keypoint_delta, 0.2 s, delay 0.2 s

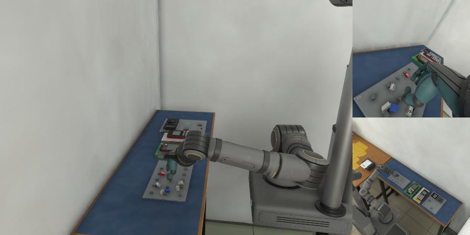R -29 496 823, -33 94 9, -6 -12 99, 10, tips 14 23 90, 14 56 92, 6 36 62. Base. Camera 538, 0 35 94, 100 0 0

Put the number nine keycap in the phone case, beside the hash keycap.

R535525493514501472512508472t500500500i500500500m499500500 B500500500
